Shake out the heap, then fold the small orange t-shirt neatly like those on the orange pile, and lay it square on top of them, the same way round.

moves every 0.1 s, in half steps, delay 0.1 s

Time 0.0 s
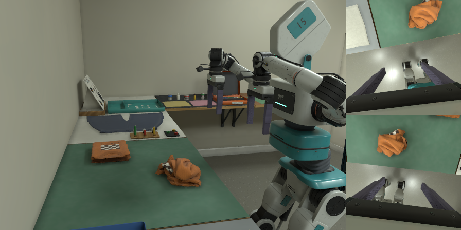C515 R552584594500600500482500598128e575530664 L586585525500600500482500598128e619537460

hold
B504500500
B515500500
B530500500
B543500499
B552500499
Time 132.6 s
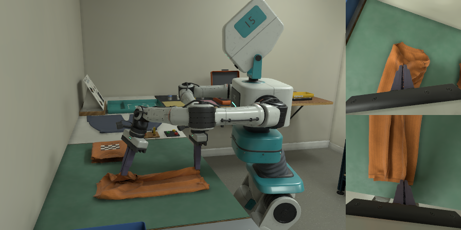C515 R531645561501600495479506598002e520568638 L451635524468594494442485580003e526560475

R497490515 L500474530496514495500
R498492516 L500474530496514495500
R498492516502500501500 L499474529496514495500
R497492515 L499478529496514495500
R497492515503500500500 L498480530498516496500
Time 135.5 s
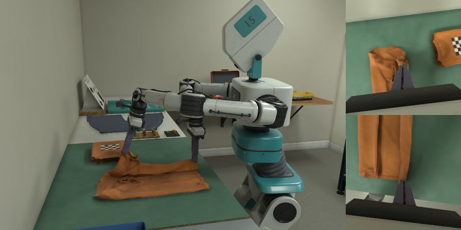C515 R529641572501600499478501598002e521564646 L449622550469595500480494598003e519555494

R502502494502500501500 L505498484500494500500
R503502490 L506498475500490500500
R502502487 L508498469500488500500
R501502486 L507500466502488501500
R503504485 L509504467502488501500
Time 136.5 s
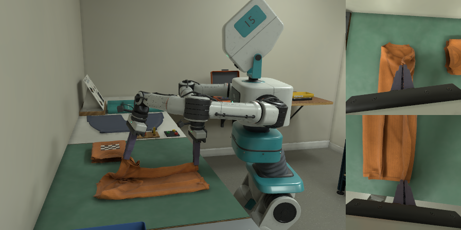C515 R530643566500600500478500598002e520565639 L452624536469595496461492592003e523556482

R503508490497500500500 L505522476502488501500e507502483
R501508491 L505524476503488502500
R501508491497500500500 L505524476504488501500
R503510490496500499500 L505524476504488501500
R501510491 L506526478503488502500
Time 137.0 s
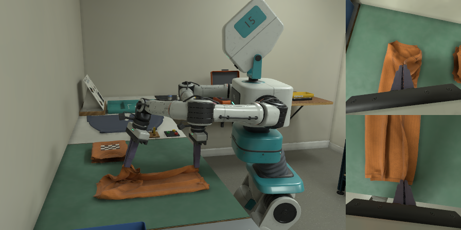C515 R530645563500600499478501598002e520567637 L454630528468595494450488586003e525558477

R500510493497500500500 L505528479503490502500
R502510494497500500500 L503528482503492502500
R501510496 L503530482500492503500
R501510496498500499500 L503530485502494501500
R502512494497500498500 L502530487503494502500
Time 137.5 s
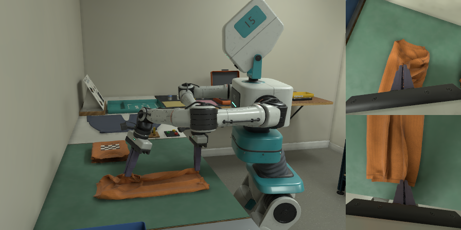C515 R531648561500600496479504598002e520569637 L455638523467594494442485580003e527562472

R501512496 L501532488503492502500
R500508497497500500500 L501526491502494501500
R500506497 L501518496500496500500
hold
L500502500
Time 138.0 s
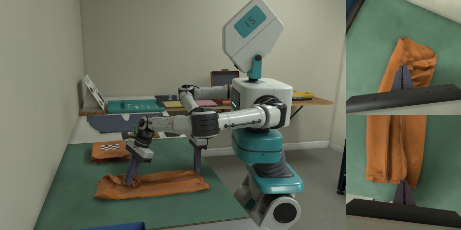C515 R531650560501600494479506597002e520571637 L456645520466594493438483577003e528565470

hold
hold
R502500494
R503498490
R502498487
R501498488
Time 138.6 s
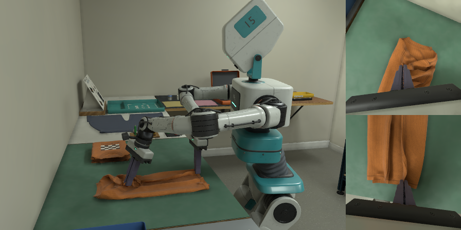C515 R531650558501600494479506597002e520571636 L456646520466594493438483577003e528566470

R502500494
hold
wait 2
R500500500500500500522 L498500499500500500521
hold
R501498496 L502498497
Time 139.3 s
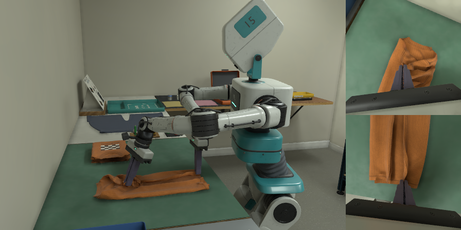C515 R532650557501600494479506597002e519571634 L455646520466594493438483577003e528566470

R501496491 L505496494
R501494488 L504496491e506488492
R501494488 L504494491e503492492
R501488491e499492494 L504488491e507494490
R501480491 L504482491e508486489
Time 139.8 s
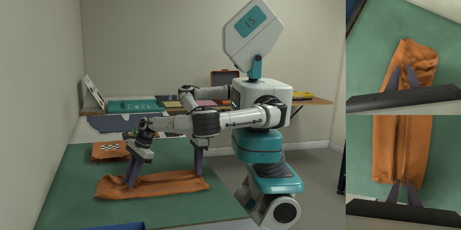C515 R532649555501600494479506597024e519570632 L456644518466594493438483577024e529564469

R502468494 L506468492e508484489
R501454496500500500505 L505452494500500500506
R500442503 L510442493495512496500
R496428512500500500510 L516428495493524493511
R491428526 L527426500493530493500
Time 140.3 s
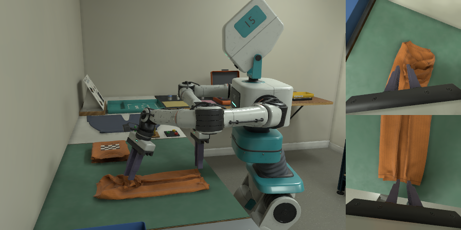C515 R532638554501600494479506597024e519565632 L458634516466594493441484579030e531559466

R485434538500500500505 L534434505492530494505
R480448552 L535448506490530493500
R479464556 L532464506490528493500e507476497
R486482537 L519482504495516496500e507480497
Le504492498
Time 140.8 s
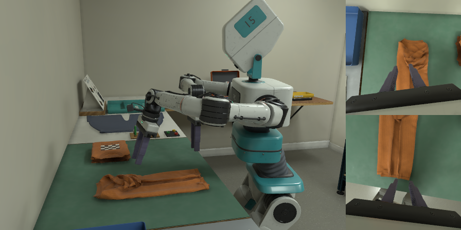C515 R528622565501600493478507597040e521557644 L467617517471595495465494594040e534552463

hold
hold
B500500501
B500500511
B500500528
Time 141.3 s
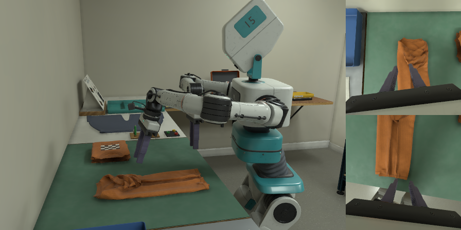C515 R527621566501600493478507597040e521557646 L467617517471596495467495594040e535551462

L500500497 B500500544
L501500496 B500500555
R501500498 B500500558
B500500553
B500500541
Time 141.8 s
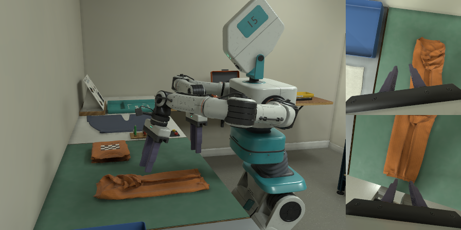C515 R529621552502600494462506592040e510557630 L478617493472596490451495587040e554551451

B500500524
R499500502
L498500503
R499500502
hold
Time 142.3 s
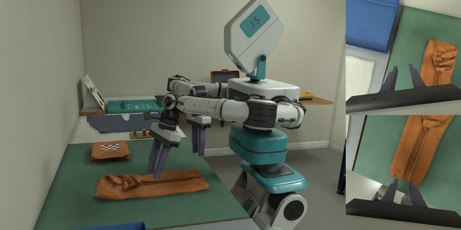C515 R530621546502600494455506589040e505557621 L485617483473596488444495583040e564551447

hold
hold
hold
R499500504500508500500 L506502505500506500500
R499502509500516500500 L515502511500516497500
R499502514498524499500 L524504515500524497500
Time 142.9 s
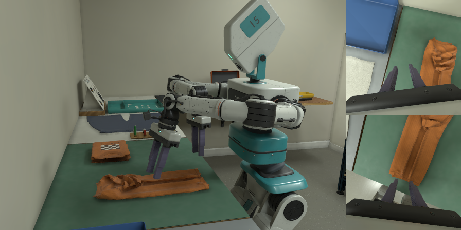C515 R530621547502600494457507590040e505557622 L485617484473596488446495584040e564551447

R500504517500530497503 L530506520500528497500
R499504519500534497500 L534506522499532494500
R500504520500534497500 L534506522499532494500
R500504520501534498500 L532506521501532496500
R499504519501534498500 L532506521501532496503
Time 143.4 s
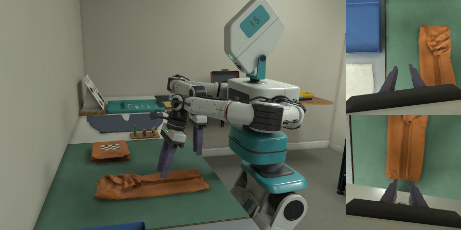C515 R530622551502600492484508598043e505557628 L493618489474596495471497596040e568552444

R499502519500532497500 L533506519498532496500
R498504520500532497500 L534506522498532496500e513498492
R499504519501534498500 L534506522499532494500e513496492
R499504519500534500500 L532506521499532494500
R499502519498532499500 L534506522499532494500
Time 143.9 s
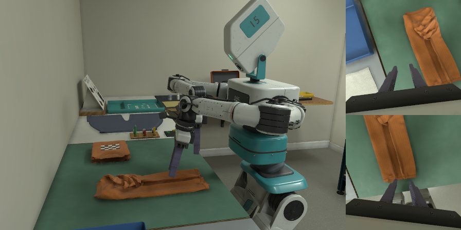C515 R530623557502600492517507598043e505557633 L503620495477597502502499600043e572553442

R499502519500532497503 L534506522501532496500
R499504519500534497500 L535506520501532496500
R499506519500534497500 L535508520498532496500
R500506517500532497500 L532508524498532496500
R499506514500530497500e505492514 L530508527500532497503
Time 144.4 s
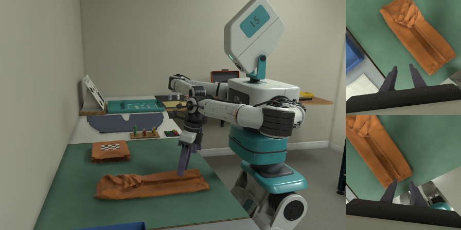C515 R529624562501600491548508587044e506557640 L512622501483598507533499594043e574554440

R501510508498530499500e503498510 L531514532498532499500
R502514504498528499500e501504506 L531518535497534500500
R503514502498526499500 L529518538496534499500
R503514502498526499500 L529518538497532500500
R503514502498526499500 L529518538497532500500
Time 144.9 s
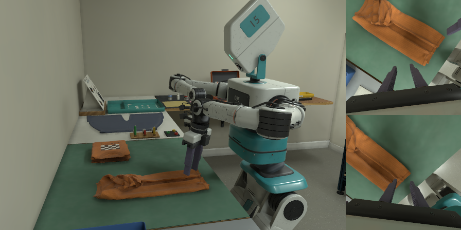C515 R530627564499599490571508570046e507557642 L521626510486599509561501579046e571555441

R502514501497528498500 L529518538497534500500
R502514501497528498500 L529518538497534500500e478496516
R503514502498526499500 L529516538497534500500
R503514502500526497500 L530516537497534500500
R502516501498526496500 L529518538497534500500
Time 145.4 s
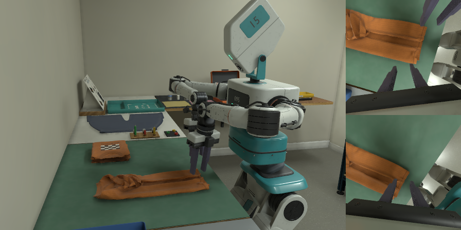C515 R530631565498599488587507549046e507560644 L529631521489599510583504555046e565555445

R500516503497528498500 L529518538497532500500
R502514504498526499503 L527516537496532502503
R502510501498520499500 L523514529497526500500
R502508501498514499500 L516512519500518500500
R500504500500508500500 L509506509500510500500
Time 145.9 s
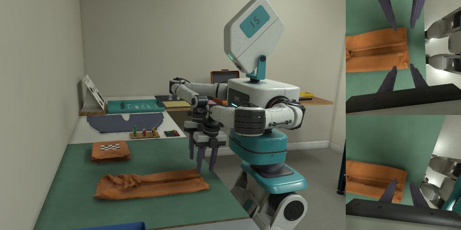C515 R531635565497599487596506526046e507563645 L536635531491599510596506528046e558557452

L503500502500502500503
L502500501500500500503
L500500500500500500503
hold
hold
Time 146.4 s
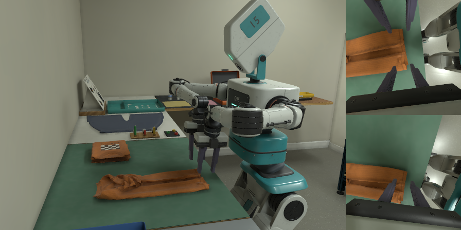C515 R531636565497599487597506523049e507563644 L538636532491599510597506523049e557557452

hold
R500508500 L499508502
R502518501 L499518504
R503528500 L499528504
R503534500 L498534506
R501536498 L497536508
